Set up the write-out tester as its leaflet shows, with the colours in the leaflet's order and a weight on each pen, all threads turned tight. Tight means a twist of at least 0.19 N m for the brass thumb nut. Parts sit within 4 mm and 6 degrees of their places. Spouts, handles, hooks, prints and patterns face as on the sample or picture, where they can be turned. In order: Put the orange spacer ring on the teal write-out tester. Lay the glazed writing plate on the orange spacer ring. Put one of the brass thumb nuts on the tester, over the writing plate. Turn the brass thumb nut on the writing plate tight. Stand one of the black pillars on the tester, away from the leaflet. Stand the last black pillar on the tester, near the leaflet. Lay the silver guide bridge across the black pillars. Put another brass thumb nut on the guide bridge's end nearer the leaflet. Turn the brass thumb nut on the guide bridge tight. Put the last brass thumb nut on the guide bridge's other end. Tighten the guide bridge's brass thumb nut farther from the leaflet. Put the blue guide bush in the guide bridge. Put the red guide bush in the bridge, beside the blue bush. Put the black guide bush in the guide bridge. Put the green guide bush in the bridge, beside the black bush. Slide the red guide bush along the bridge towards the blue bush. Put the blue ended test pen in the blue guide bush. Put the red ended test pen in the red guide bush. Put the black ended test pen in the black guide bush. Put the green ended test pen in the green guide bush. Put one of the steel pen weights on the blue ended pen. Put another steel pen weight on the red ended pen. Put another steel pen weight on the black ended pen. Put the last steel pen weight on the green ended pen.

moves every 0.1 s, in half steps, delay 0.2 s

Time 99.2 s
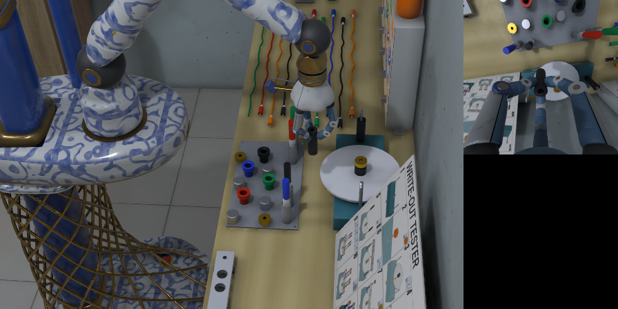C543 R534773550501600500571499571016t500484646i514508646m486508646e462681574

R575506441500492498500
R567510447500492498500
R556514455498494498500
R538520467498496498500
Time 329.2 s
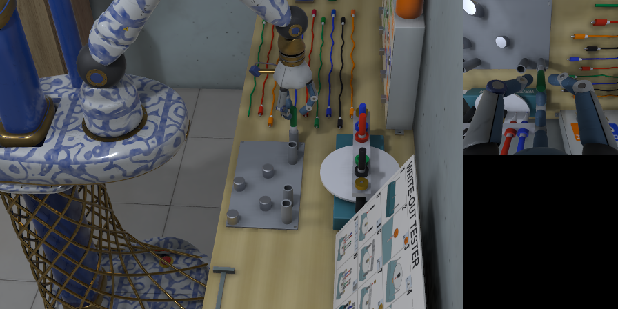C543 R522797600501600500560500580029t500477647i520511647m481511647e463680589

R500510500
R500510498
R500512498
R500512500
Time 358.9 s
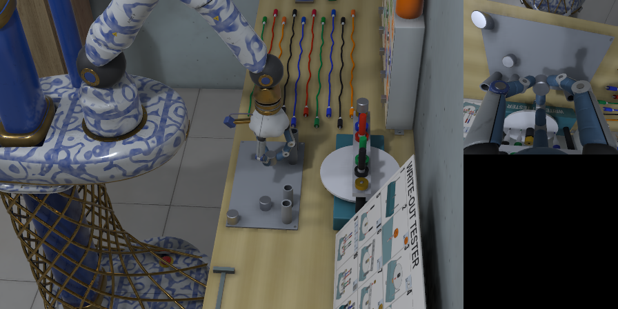C543 R511802569500600499545500589022t500481646i517510646m483509646e458678575

R590436508500484498500
R590436508500484498500
R589436506500484500500
R589440506500486500500
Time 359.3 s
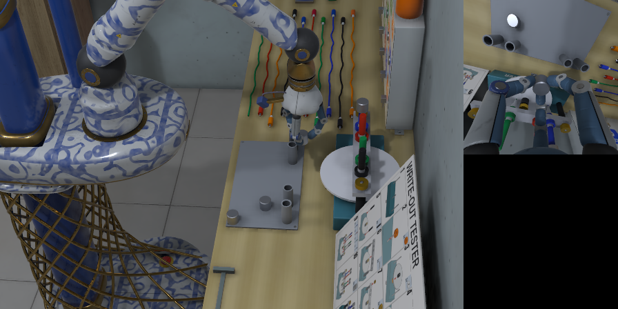C543 R531788571500600499534501594022t500481646i517510646m483509646e462681575

R589442506502486498500
R587446506502486498500
R577454506500486498500
R565468507500490498500
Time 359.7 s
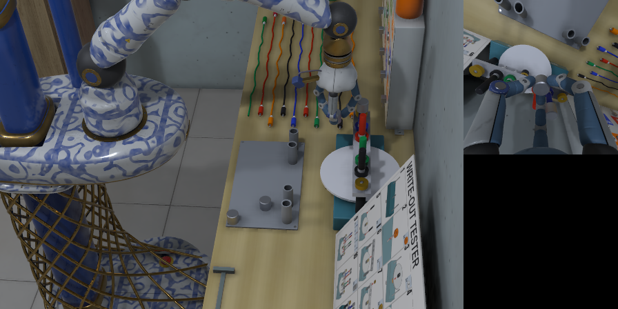C543 R549775572500600500524500597022t500481646i517510646m483509646e472689575

R548486504500492498500
R533504501
R518514500
R506516501
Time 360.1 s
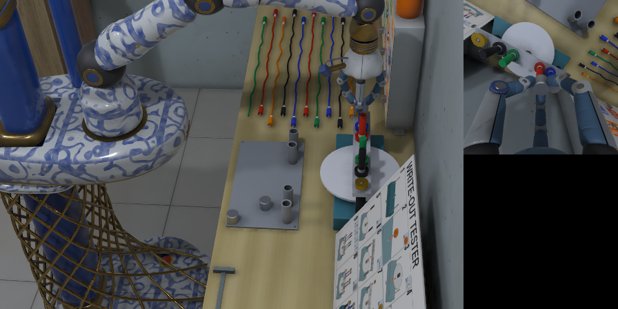C543 R560772573500600500518500598022t500481646i517510646m483509646e480698576

R500510500
hold
R500502500i487493494m512492494
R500500500500498500500
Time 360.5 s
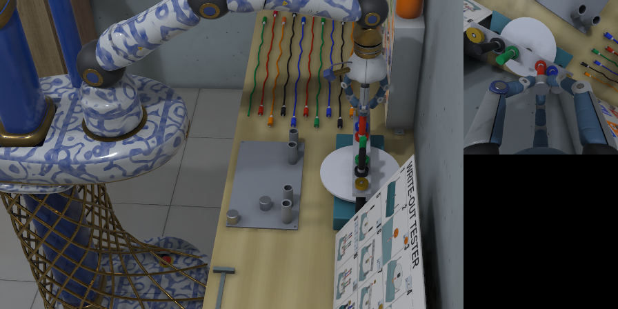C543 R561774573501600500518500598022t500481646i517510646m483509646e480699576

hold
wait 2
R500500500
R498500498
R498502498
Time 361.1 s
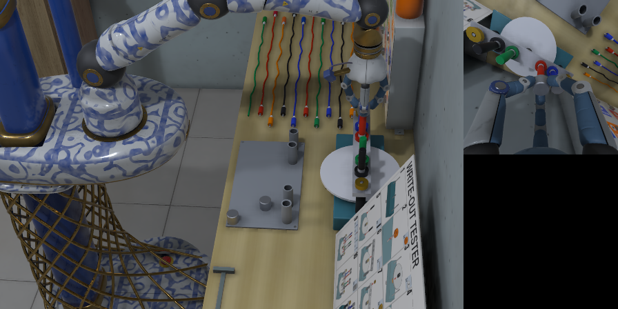C543 R561775573501600500517500599023t500482646i517510646m483509646e480699576

R500506498
R500508500
R500508500
R498508500
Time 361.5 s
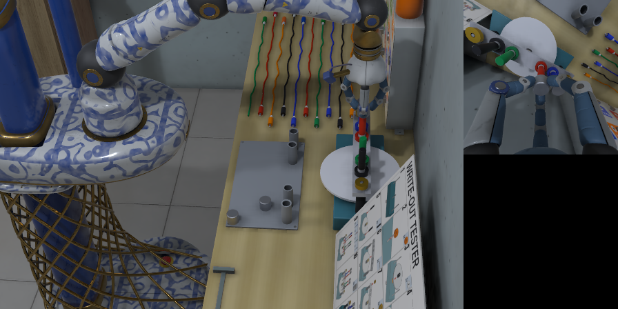C543 R561776573501600500517500599023t500482646i517510646m483509646e481699576

R500510500
R500508500
R498508500
R498508500i488492494m513493494
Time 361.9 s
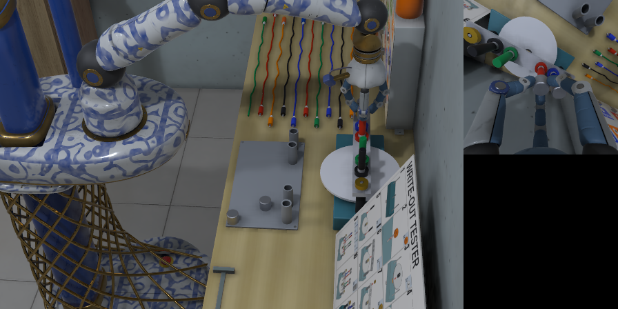C543 R561778573501600500517500599023t500482646i517510646m483509646e481700575

R498508500
R498506500
hold
R500502500
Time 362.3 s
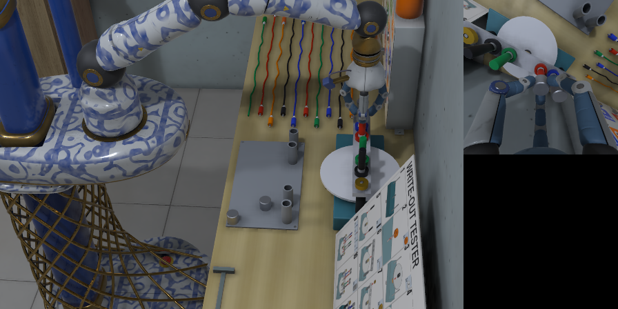C543 R561780573501600500517500599023t500482646i517510646m483509646e481700575

hold
hold
hold
hold
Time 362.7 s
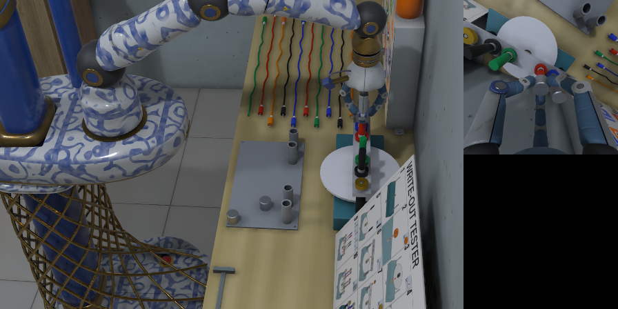C543 R561780573501600500517500599022t500482646i517510646m483509646e481700575

Rt500505498i494496497m507497497
Rt500499500i499500500m501500500
Ri501500500m499500500
Rt500499500i501501500m498501500
Rt500498500i502501500m498501500
Rt500497500i502501500m498501500
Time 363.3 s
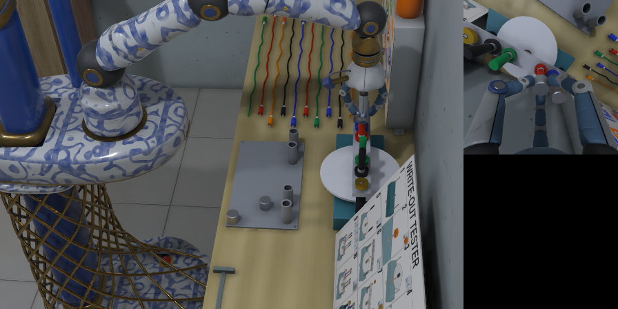C543 R561780573501600500517500599026t500480646i519511646m482510646e481700575

Rt500494500i504503500m496503500
Ri503502500
hold
hold
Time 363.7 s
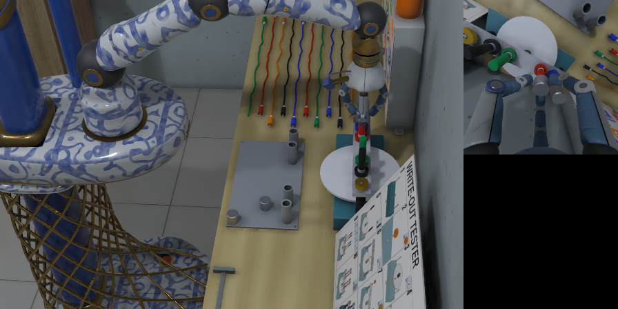C543 R561780573501600500517500599035t500474646i522513646m478512646e481700575

hold
Ri501500500
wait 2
R500484500
R500468500t500498500i502501500m498501500
R493450497500498500500
